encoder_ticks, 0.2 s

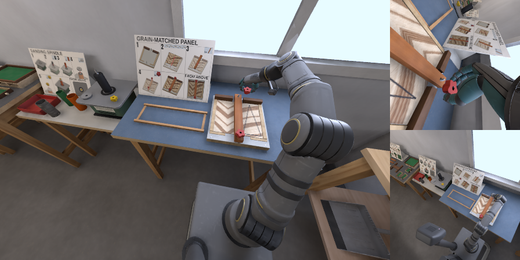R joints 17 25 12 72 32 59 -97, 599 16 969, 36 -12 -92, 31 95 0, 31, tips 13 17 104, 20 60 105, 5 61 105. Torso joints 408. Base. Camera 12 172 1371, 59 11 -80, 18 -98 0
2237,2337,2184,2866,2410,2716,941,31,13,17,104,20,60,105,5,61,105,408,0,0,2048

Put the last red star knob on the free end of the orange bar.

2198,2357,2190,2863,2395,2674,970,15,14,31,101,19,53,104,5,53,103,408,0,0,2048
